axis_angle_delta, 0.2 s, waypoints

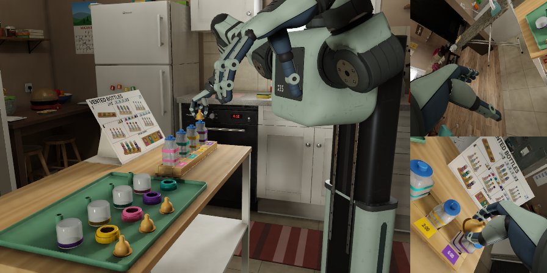R 179 -696 177, -1 1 -100, 88 -48 -1, 27, tips 13 19 105, 20 58 105, 6 58 105, -8 34 55. L 386 407 395, 0 0 -100, -100 0 0, 81, tips 13 10 103, 18 -89 104, 3 -90 105, -11 -90 102. Base. Camera 571 820 442, -26 -94 -23, -96 27 -1

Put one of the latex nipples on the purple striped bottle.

right position: -1.4 -3.6 -0.4; rotation: -0.10 0.01 -0.99 4.5; gripper: 2.5; thumb: 0.0 0.2 0.0; index: 0.1 -0.1 0.0; middle: 0.0 0.0 0.0; ring: 0.0 0.0 0.0
left position: 0.0 0.0 0.0
base: 0.0 0.0 0.0
